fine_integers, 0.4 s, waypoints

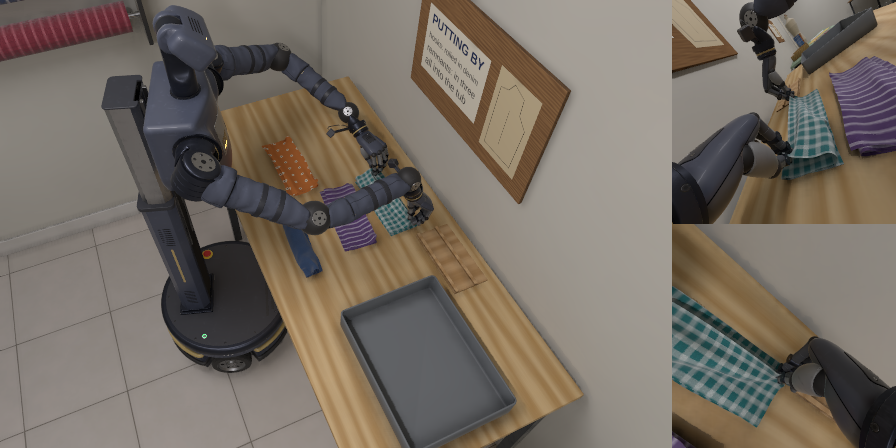R 683 -125 44, -27 -10 -96, 90 33 -29, 0, tips 13 50 124, 22 55 127, 3 54 127, -12 47 122, -28 50 110. L 604 92 41, 21 -33 -92, -48 78 -39, 0, tips 14 -43 123, 22 -51 126, 7 -49 127, -13 -47 121, -28 -49 109. Base. Camera 301 -1175 1414, 8 60 -79, 99 -12 1
68256,-12479,4352,-16848,-24258,3584,0,1341,4993,12355,2194,5491,12693,313,5431,12682,-1250,4652,12188,-2796,4951,10963,60444,9166,4089,-8058,28571,-5847,0,1392,-4322,12348,2175,-5099,12589,653,-4947,12694,-1288,-4734,12144,-2799,-4917,10944,0,0,0

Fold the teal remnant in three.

69603,-12180,3001,-16800,-24079,3827,52,2011,8320,10554,1893,2993,11545,477,4266,12089,-1249,4724,12186,-2789,4948,10963,61788,9543,2997,-7685,29271,-6037,0,1993,-7492,10649,1858,-2828,11497,489,-3735,11986,-1288,-4728,12145,-2792,-4914,10945,3,2,2
